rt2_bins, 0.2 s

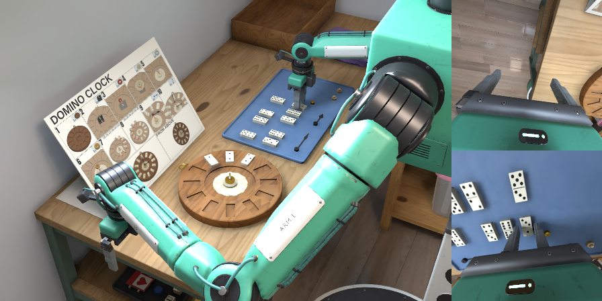R 510 -452 34, -1 0 -100, 0 -100 0, 31. L 574 401 122, 0 0 -100, 0 -100 0, 110. Base. Camera -80 1058 1155, 39 -66 -64, -87 -49 -2

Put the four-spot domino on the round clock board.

0 128 128 124 128 128 128 183 128 128 128 128 128 128 0 128 128 128
